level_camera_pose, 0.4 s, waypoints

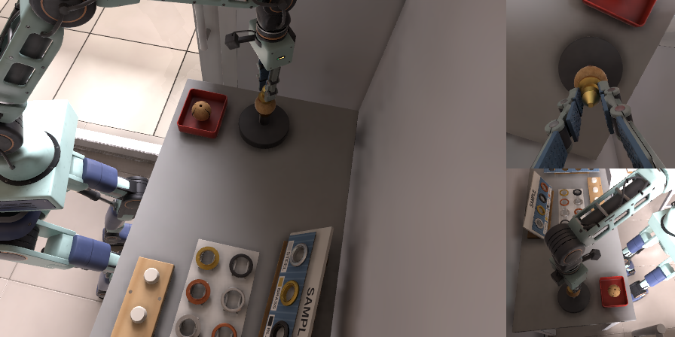R 48 780 623, -1 100 0, -42 0 91, 24. Camera 952, 2 89 46, 100 -2 0
R512695406499600500458500591024

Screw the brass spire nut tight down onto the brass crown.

R512695406499600500540501592000
